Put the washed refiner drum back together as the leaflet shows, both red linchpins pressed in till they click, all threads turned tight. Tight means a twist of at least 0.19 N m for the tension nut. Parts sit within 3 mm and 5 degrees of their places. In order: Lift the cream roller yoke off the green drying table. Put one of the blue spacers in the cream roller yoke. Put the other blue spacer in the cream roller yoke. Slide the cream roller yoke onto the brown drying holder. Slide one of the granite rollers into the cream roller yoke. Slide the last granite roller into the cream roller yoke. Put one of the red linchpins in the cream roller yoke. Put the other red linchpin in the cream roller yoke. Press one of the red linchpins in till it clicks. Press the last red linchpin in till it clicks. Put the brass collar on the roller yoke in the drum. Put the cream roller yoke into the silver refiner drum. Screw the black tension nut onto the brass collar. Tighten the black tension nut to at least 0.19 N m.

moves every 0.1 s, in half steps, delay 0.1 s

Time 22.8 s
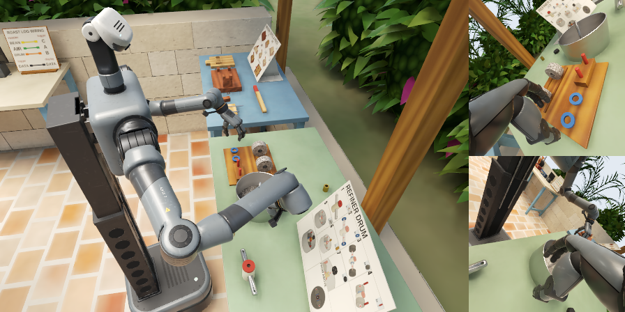C542 R524710404502599510436493577062t517508624i527586625m506586625r487540566e466649341 L496725534503600499412503547056t517490624i527417625m506417625r487460567e386688545

R482516460496464500500 L504530488
R480516460494462500500 L502508496500502500500
R480516458494462498500 L498500500
R480514458496464498500
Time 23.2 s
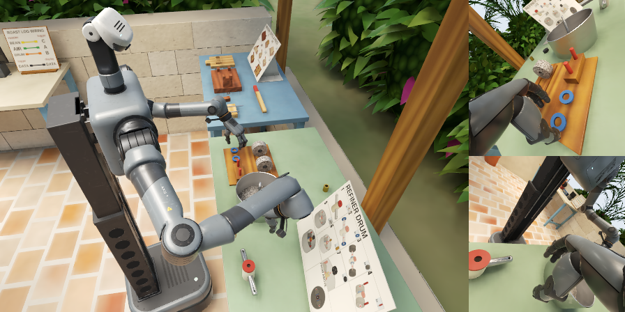C542 R520714394500600507417495556062t517508624i527586625m506586625r487540566e467649341 L497733531500600499416501554056t517490624i527417625m506417625r487460567e389689544

R480514460496462500500
R480516460496462500500
R482516460496464498500
R480516460496464498500e500480494
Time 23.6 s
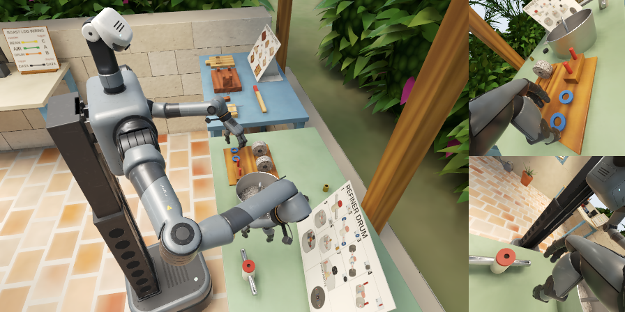C542 R516717385499600505404497529062t517508624i527586625m506586625r487540566e467647340 L497733531501600499416501554056t517490624i527417625m506417625r487460567e389689544

R480516460494462500500e506466494
R480516460494462500500e504464494
R482514460496462498500
R482514460498464498500
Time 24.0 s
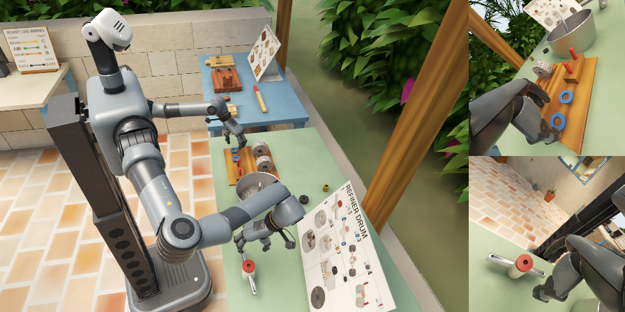C542 R512721376499600502400499501062t517508624i527586625m506586625r487540566e467641339 L497733531501600499416501554056t517490624i527417625m506417625r487460567e389689544

R484512468498470498500
R488510476496478500500
R494506488
R498502496500498500500
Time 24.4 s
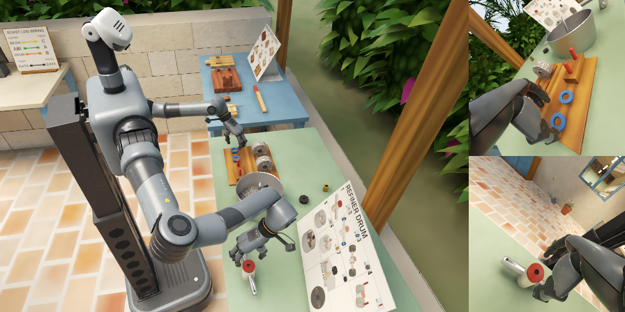C542 R509723368499600500403499478062t517508624i527586625m506586625r487540566e465638337 L497733531501600499416501554056t517490624i527417625m506417625r487460567e389689544

R500500500
hold
R500500500 L500502500
R500512498 L498512500500500502500
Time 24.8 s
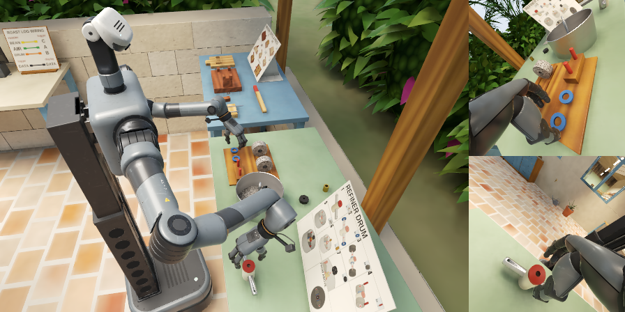C542 R508724368499600500403499477062t517508624i527586625m506586625r487540566e465637337 L497733531500600499416501554056t517490624i527417625m506417625r487460567e389689544

R502526496500498500500 L496522500502500502500
R502536496 L498530500502500502500
R500540498 L498534498
R500534500 L500528498
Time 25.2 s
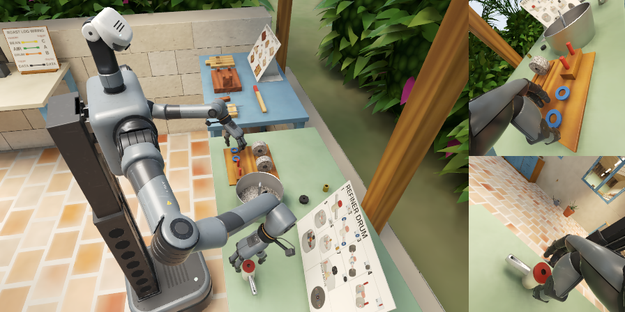C542 R509730367499600500403499476062t517508624i527586625m506586625r487540566e465641338 L497739531499600500416499554056t517490624i527417625m506417625r487460567e389689544

R500524500 L498522500
R500512500
hold
L500500500
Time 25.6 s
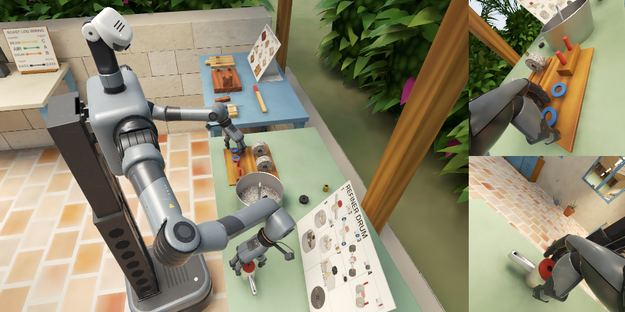C542 R509734367499600500403499476062t517508624i527586625m506586625r487540566e465646339 L496742531499600500416499554056t517490624i527417625m506417625r487460567e389690543

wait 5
Rt500505500i500495500m500495500 Lt500496500i500505500m500505500
hold
Rt500505500i500495500m500495500 Li500505500m500505500
Rt500504500i500495500m500495500 Lt500496500i500505500m500505500
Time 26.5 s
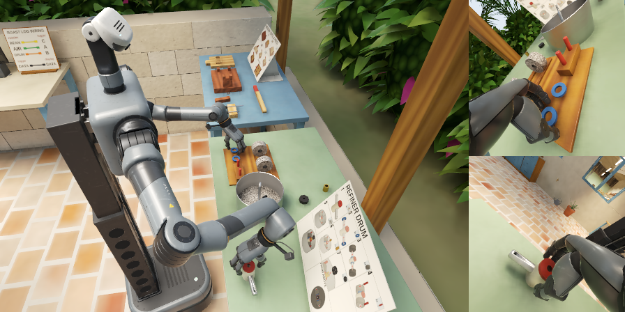C542 R509734367499600500403499476054t517512624i527582625m506582625r487540566e465645339 L496742531499600500416499554049t517487624i526421625m506421625r487460567e389690543

Rt500504500i500495500m500495500 Lt500496500i500505500m500505500
Rt500504500i500495500m500495500 Lt500496500i500505500m500505500
Rt500504500i500495500m500495500 Lt500496500i500505500m500505500
Rt500504500i500495500m500495500 Lt500495500i500505500m500505500
